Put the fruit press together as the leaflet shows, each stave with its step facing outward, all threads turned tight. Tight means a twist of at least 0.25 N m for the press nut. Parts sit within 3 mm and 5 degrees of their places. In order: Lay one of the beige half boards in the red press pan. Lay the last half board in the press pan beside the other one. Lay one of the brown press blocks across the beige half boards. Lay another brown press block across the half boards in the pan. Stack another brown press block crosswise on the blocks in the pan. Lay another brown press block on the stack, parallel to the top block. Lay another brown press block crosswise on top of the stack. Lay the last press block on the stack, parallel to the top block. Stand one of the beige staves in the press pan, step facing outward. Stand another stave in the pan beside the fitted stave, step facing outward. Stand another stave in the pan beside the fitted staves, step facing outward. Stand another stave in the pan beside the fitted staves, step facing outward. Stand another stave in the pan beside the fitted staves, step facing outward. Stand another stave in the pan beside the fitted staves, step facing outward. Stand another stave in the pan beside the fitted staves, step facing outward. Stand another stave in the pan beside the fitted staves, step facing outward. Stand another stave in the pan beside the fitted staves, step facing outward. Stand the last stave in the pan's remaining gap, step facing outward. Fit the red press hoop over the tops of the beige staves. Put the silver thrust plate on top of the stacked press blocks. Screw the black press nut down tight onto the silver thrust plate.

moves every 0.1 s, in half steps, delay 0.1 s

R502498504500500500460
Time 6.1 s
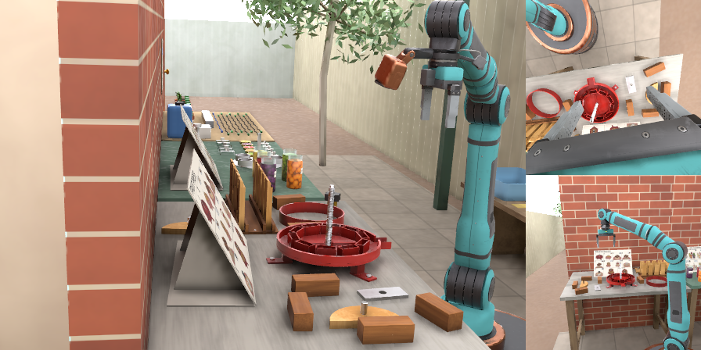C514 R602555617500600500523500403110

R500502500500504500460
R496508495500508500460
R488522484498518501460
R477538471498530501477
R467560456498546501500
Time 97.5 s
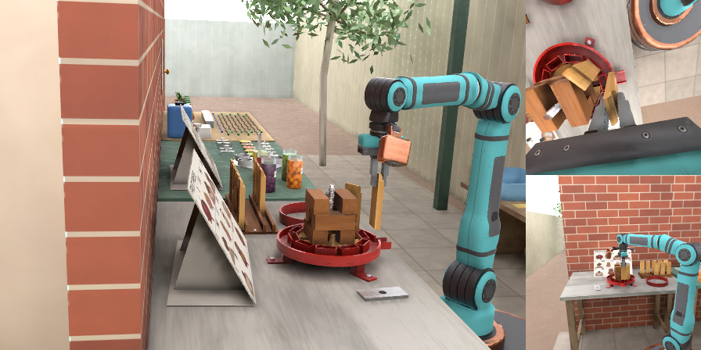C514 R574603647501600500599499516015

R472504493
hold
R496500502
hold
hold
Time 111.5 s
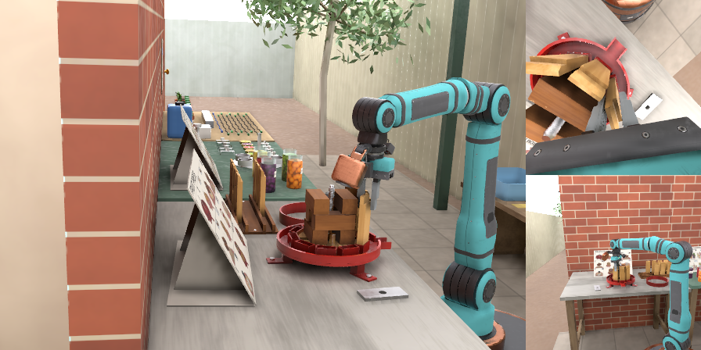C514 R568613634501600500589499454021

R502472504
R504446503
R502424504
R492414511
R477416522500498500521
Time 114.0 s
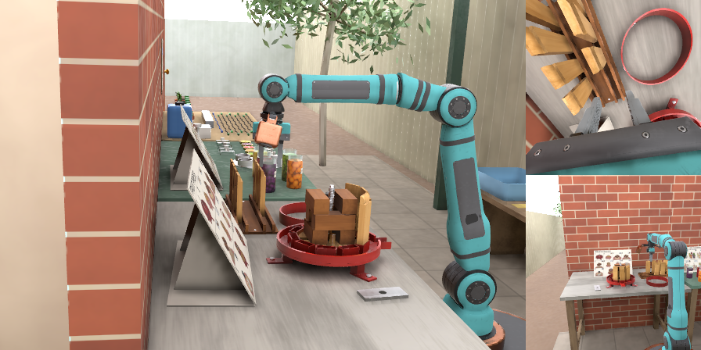C514 R505608723500600499600500505042

R478514582503478501500
R487510555503486501500
R492504530
hold
hold
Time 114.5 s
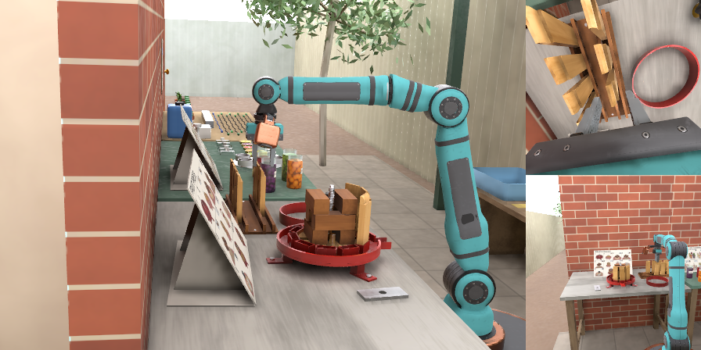C514 R502610734500600500599500515042

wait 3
R504498498
R503498496
hold
R503496496
hold
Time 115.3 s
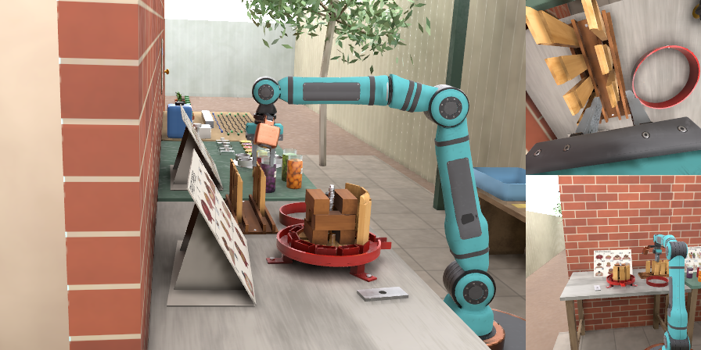C514 R502610734500600500599500515042

hold
R504508498
R504522498500498500500
R504542498
R502554499
R502554499
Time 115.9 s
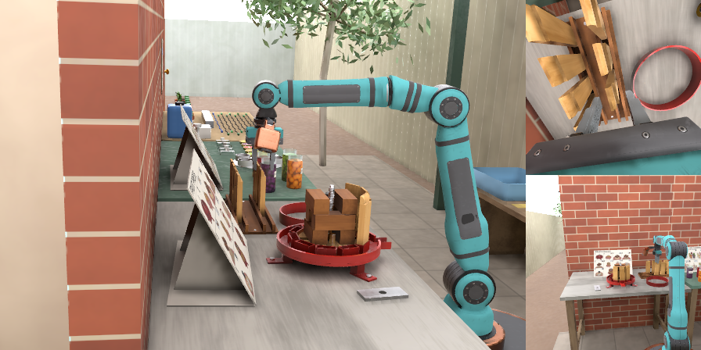C514 R502616734500600500599500516042

R502544499
R502526499
R502510499500500500460
R502500499500500500460
R502498499500500500461
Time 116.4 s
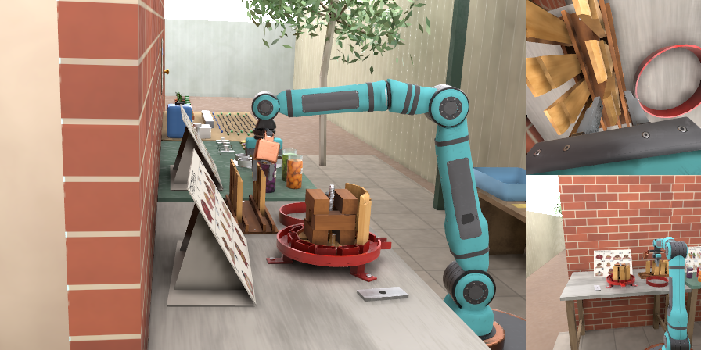C514 R502622734500600500599500516028

hold
R502496499
R502486499
R503470496
R503442492500504500500
R504418480500508500500
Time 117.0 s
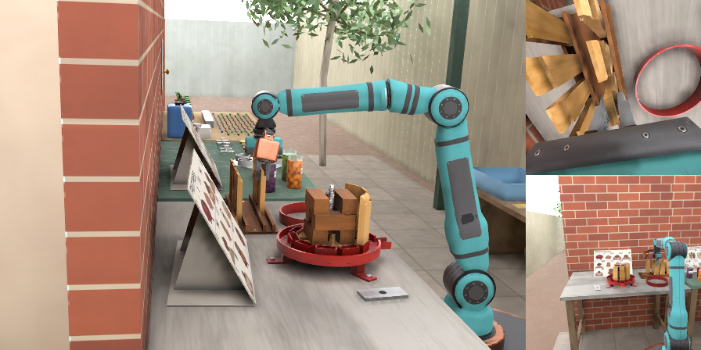C514 R502620734500600500599500516015

R506400453500520500500
R506394421500532500500
R508398392500544500500
R508406374500550500500
R510416364500554500500
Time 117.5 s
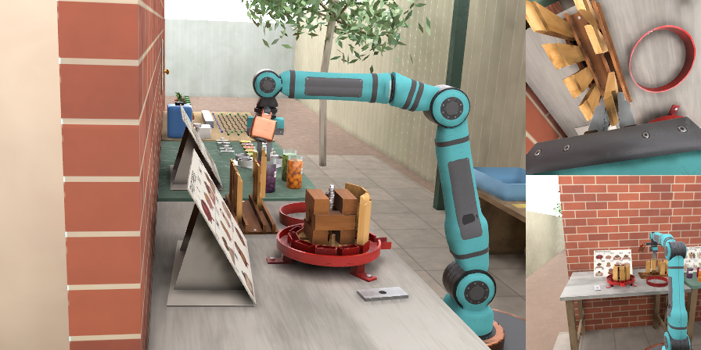C514 R503600720500600500600500496015

R512422361498556501500
R513428358498558501500
R516434354498558501500
R521438354498556501500
R527440354498552501500
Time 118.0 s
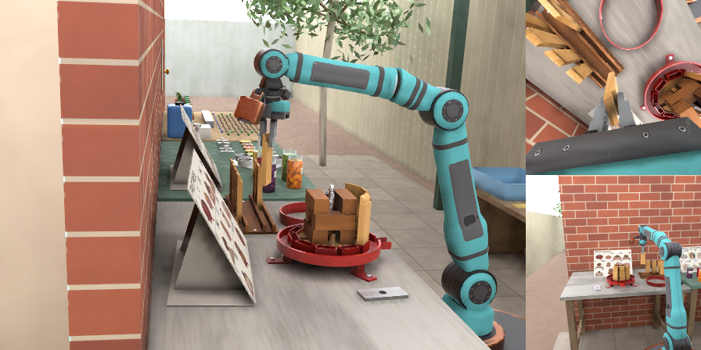C514 R505585692500600500590500457015

R538444355498548501500
R546448356499546498500
R555454358499542498500
R563458360499538498500
R573464362498534501500
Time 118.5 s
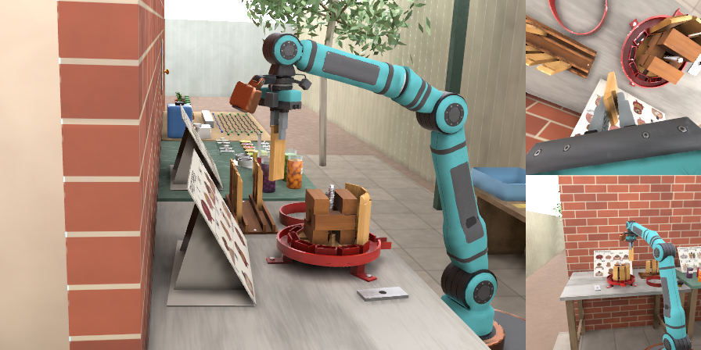C514 R514575662500600500571500429015

R582468367498530501500
R589476372498526501500
R595482376499522498500
R603496381499518498500
R606514389499516498500
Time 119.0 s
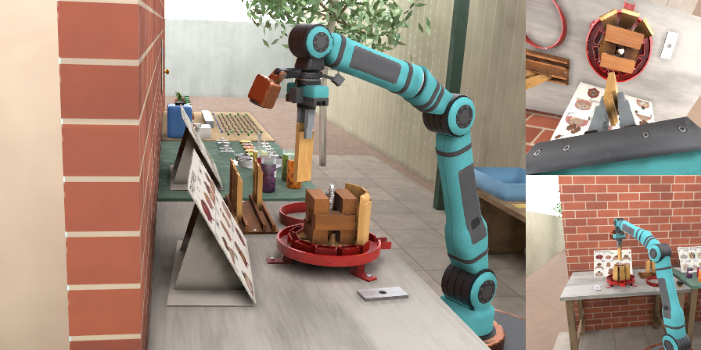C514 R531570635500600500555500417015

R603542406498514501500
R598570426498514501500
R585602455497512499500
R569624482
R552626506497506499500
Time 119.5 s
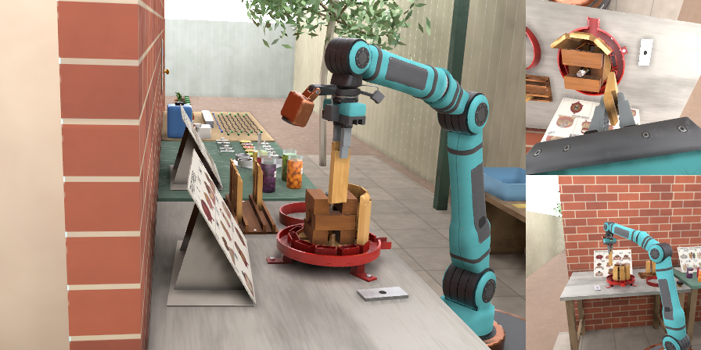C514 R551583618500600500547500412015

R536616518
R522588523
R511560519
R506532513
hold
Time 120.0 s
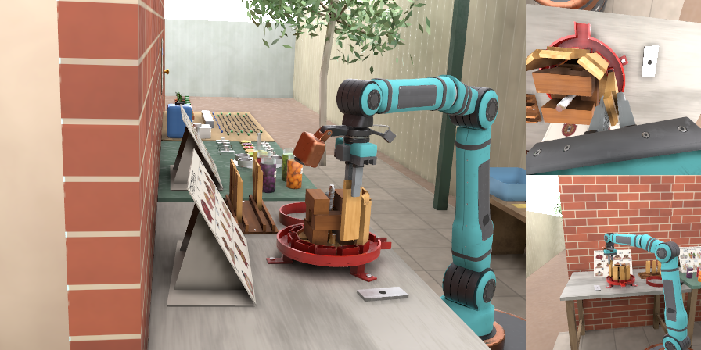C514 R556603621500600499545499411015

hold
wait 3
R502496504
R501496506
hold
hold
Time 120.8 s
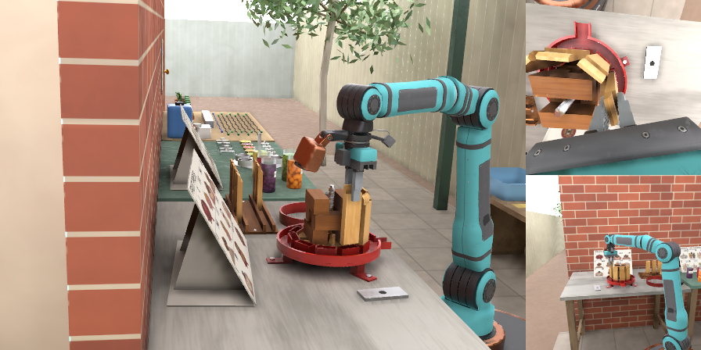C514 R557604621500600499545499411015

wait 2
R502498504
R502500504
R502504504
R502506504
R502508504
R501510502
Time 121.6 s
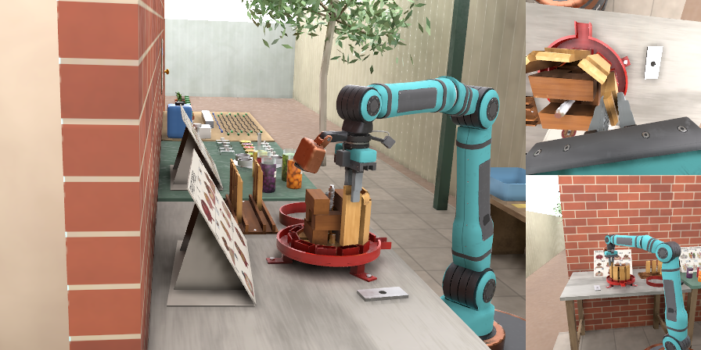C514 R557605622500600499545499411015

R501510502
R503512501
R504512503
R504512503
R502510504
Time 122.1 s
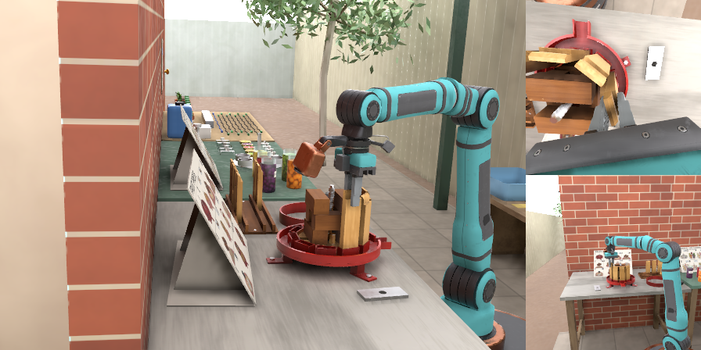C514 R557608622500600499545499411015

R501510502
R501510502
R501512502502500499500
R501512502
R502512504
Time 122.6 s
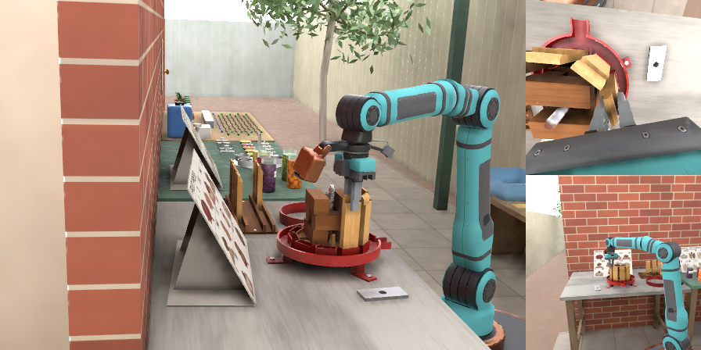C514 R557611622500600499545499411015

R502508504
hold
hold
hold
R503498501500500500513
